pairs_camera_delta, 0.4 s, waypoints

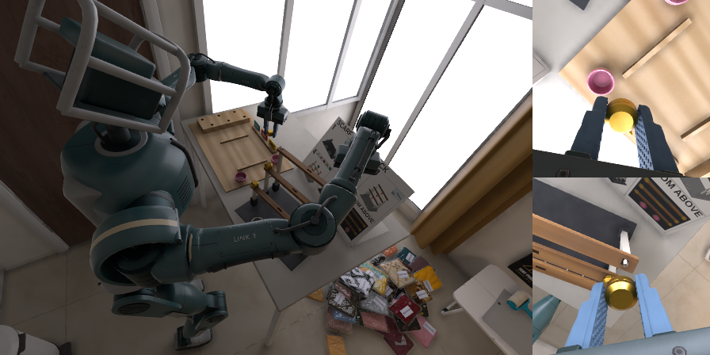R 234 16 775, -8 67 74, 97 21 -8, 28. L 17 -185 1081, -7 67 74, -89 -38 25, 28. Base. Camera 869, 8 -67 -74

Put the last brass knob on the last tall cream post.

R: position x=+0 y=+0 z=+0 grip=-28 | L: position x=+31 y=+26 z=-124 rotation rx=+1.9 ry=-17.4 rz=-19.7 grip=-27 | base forward=+0 left=+0 turn_left=+0.0
